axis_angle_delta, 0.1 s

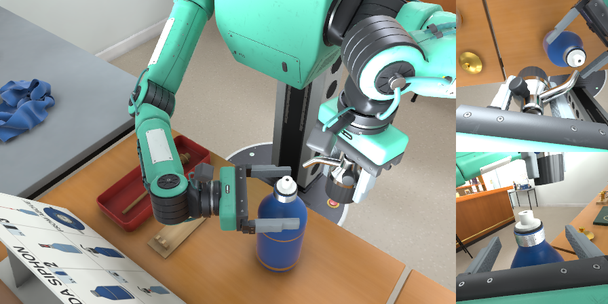R 458 311 201, -67 74 0, 74 67 -1, 104. L 442 395 295, -1 1 -100, -27 -96 -1, 51. Camera 814 512 722, -50 -49 -71, -67 74 -3

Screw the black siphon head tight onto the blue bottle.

right position: -0.4 0.4 -4.8; rotation: -0.15 -0.74 0.65 0.1; gripper: 11.0
left position: 1.8 -4.8 -0.2; rotation: -0.11 -0.15 -0.98 2.5; gripper: 4.2
